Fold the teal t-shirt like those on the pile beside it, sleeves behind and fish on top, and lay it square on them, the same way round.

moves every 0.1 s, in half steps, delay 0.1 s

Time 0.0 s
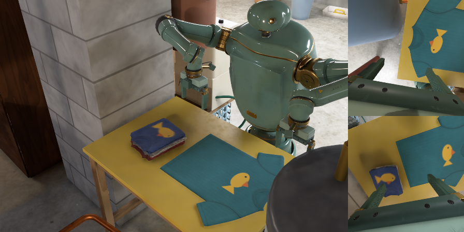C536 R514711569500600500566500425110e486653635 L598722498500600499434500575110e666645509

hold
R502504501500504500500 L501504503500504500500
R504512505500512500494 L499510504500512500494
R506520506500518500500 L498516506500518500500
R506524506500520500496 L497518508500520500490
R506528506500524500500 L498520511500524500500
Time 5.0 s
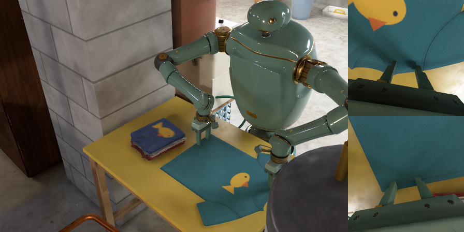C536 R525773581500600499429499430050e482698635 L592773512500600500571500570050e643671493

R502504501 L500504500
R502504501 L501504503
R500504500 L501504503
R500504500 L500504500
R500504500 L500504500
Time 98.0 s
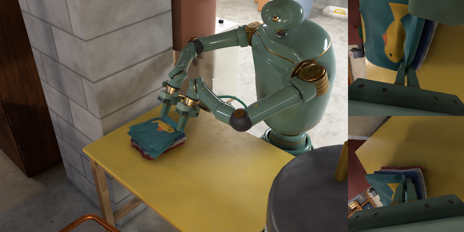C536 R478756606463588470569548554007e522704691 L497756581462588470569548554007e559712538

R500498500 L502500501
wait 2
R501498498 L504502498 B500500499
R503498492502498501500 L506502494503498499500 B501500497
R504500486 L507502490501496498500 B501500494
R507500483500496500500 L508502484501496498500 B502500492
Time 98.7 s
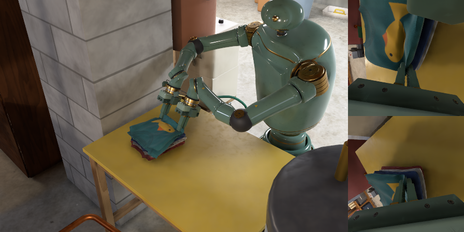C536 R478756606462588471569548555007e521703690 L497756581463588470569548554007e558712537

R510500478 L513500480501496498500 B502500489
R509500472500494500500 L516502475501494498500 B503500487
R512500467500494500500 L517502470501494498500 B503500485
R512498463500494500500 L519502467501494498500 B503499482
R515498459500492500500 L521502464501492498500 B504499480
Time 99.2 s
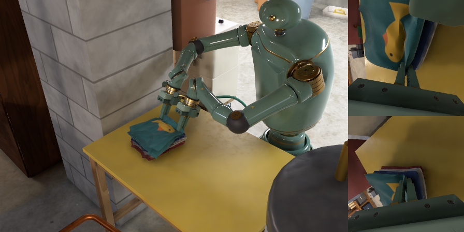C536 R478756606462588471569548555007e523704690 L498756581462588471569548554007e555713534

R514498457500492500500e493494467 L522502462500490500500 B505500479
R515500452500492500500 L523502458499490497500 B505500478
R516498451500490500500 L526502457499490497500 B504499477
R517500452498490499500 L526502457501490498500 B504499477
R516500453498492499500 L526502457501490498500 B505500477
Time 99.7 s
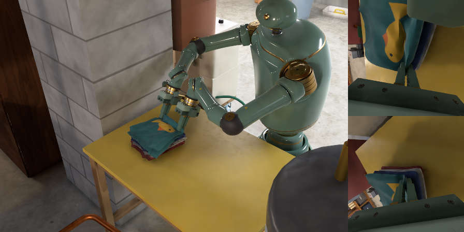C536 R478756606463588470569548555007e524704690 L498756581462588471569548554007e548712531

R518500450500492500500 L525502454501490498500 B505500476
R516498451500490500500 L524502456498492499500 B505499476
R515498455500490500500 L525500459498492499500 B505499477
R514500457500492500500 L522502459501490498500 B504500479
R516500458500492500500 L521502461501492498500 B504500480
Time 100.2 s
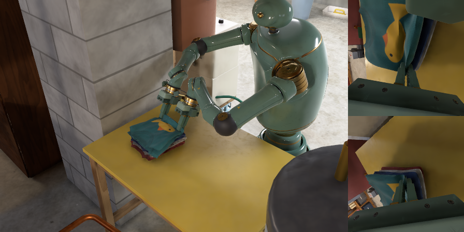C536 R478756606463588471569548555007e526704689 L497756581462588471569548554007e542711529

R514498461500494500500 L520500465501492498500 B504500482
R509498468500494500500 L517502470499492497500 B503499484
R510498471500494500500 L516502472498494499500 B503499485
R511498476500496500500 L513500477500496500500 B503500488
R508500481500498500500 L509502482501496498500 B502500490
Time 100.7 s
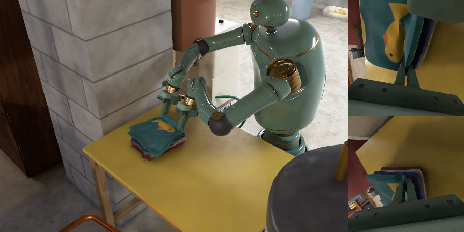C536 R478756607463588471569548554007e528704689 L497756581462588471569548554007e537709528

R505500484500498500500 L507502486 B501500493
R503498492 L505500492 B501500496
hold
R500500500
hold
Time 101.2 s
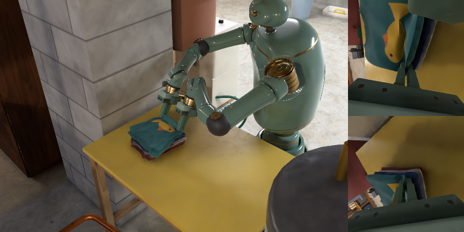C536 R478756607462588471569548554007e528705689 L497756581462588471570548554007e536709527

hold
R500498500 L500498500
R499498497495502497500 L498490496497502498500
R499496494492504495500 L493484493491504496500
R501498496488506492500 L492482495488504492500
R501498498487506491500 L491480499488506490500
R500498500485508490500 L491480499486508488500
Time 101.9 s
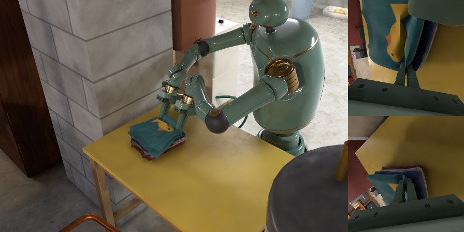C536 R477756606465587466573548549007e529707690 L496753580465588466573548549006e533705530

R500498500484508487500 L488478500483508489500
R501500498484508487500 L488476500483508489500
R503500499482510488500 L488476500483510486500
R502500501481512485500 L488474500481510485500e479452529
R502498501481512485500 L488474500481510485500e479442532
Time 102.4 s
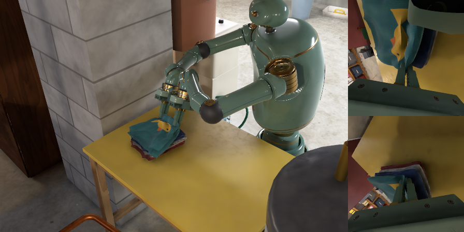C536 R477756606472585455582546535007e531711692 L493748580473585456582545536006e528695536

R500498500479512484500 L486472500481512485500e483442534
R501498498479512484500 L486470500479512484500e485448538
R498496499483510486500 L484470499483512486500e488454533
R494488501485510490500 L479468498486512488500
R488480500490508493500 L478466497490508493500
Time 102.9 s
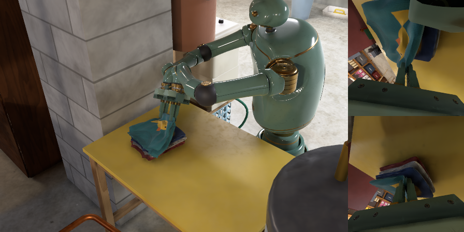C536 R477755606478580444590538520007e533715694 L489740580478580444590538520006e525682544

R484474499494508494500 L477466499495506497500e498476511
R482470498498506496500 L475468498497506498500e499472509
R482468498498506496500 L472466499498508496500
R479468498497506498500 L471464500498508496500
R477468499497508498500 L471466500497506498500
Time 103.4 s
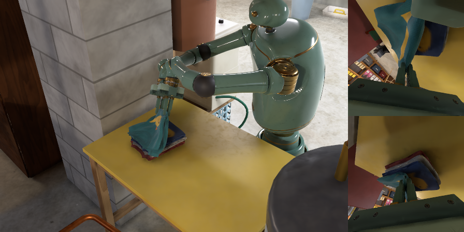C536 R472748605478578442593535512007e531712692 L482731579478579442593534512006e524677547

R477470499498508496500 L469466499497506498500
R477468499498506496500 L468464498497508498500
R475468498498506496500 L468466498497508498500e500480514
R474468500497508498500 L468466498497506498500
R474470500497508498500 L466466497499506497500
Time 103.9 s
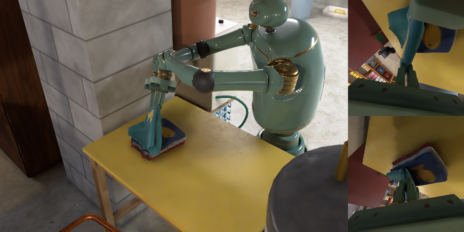C536 R465740605477578441595532506007e529706688 L473723579477578441595532506006e524673551

R472470499499506497500 L466470497499506497500
R472470499499506497500 L466472497498506499500
R475472498498506499500 L467472500498506499500
R476474501498506499500 L468472501498506499500
R475474498498506499500 L471474500498506499500
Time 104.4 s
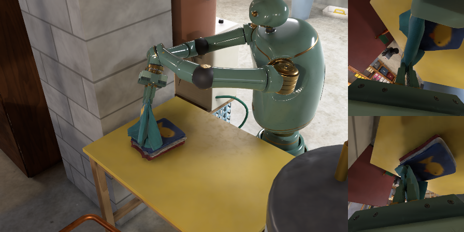C536 R458733605476577441595530500007e527699682 L464715578477578442596529501006e523673556

R477478499 L472476499498506499500
R479480498500504500500 L475480498498506499500
R488488500501504498500 L487488498
L497494501
hold
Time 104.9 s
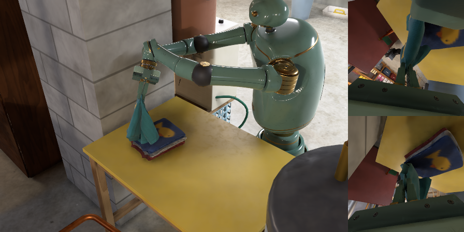C536 R453728604475578442596528497007e526695677 L458710578476578442596528497006e523673560

hold
hold
hold
hold
hold
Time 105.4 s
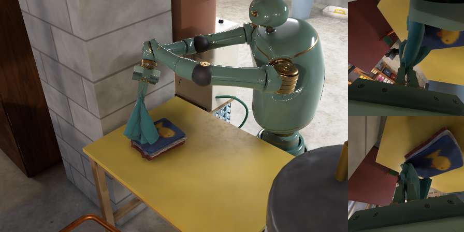C536 R453728604475578442596528497007e526695677 L458710578475578442596528497006e523673560

hold
hold
hold
hold
hold
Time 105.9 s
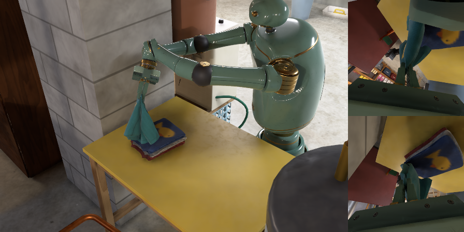C536 R453728604475578442596528497007e526695677 L458710578475578442596528497006e523673560

hold
hold
hold
hold
R500492500501500503500 L501496498503500502500
R500486500504500505500 L502492497504500505500
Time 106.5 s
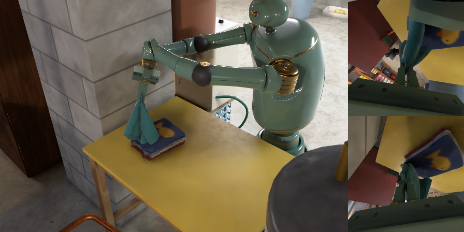C536 R453728604475578442596529497007e526695677 L458710578475578442596529497006e523673559

R500482500506498506500 L505488496507498507500
R499480497507498507500 L506488494509498508500
R499476497509498508500 L506488494509498508500
R499474497510500511500 L507486493508498510500
R498474499510498511500 L506486494510498511500
